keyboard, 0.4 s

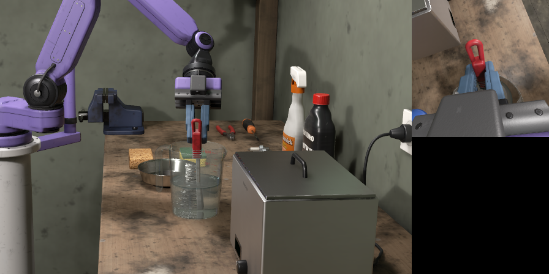R -11 315 1340, -1 77 -64, -100 1 2, 17. Camera 1379, 0 23 97, 100 -2 0

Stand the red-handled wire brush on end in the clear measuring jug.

> d1 w1 z27
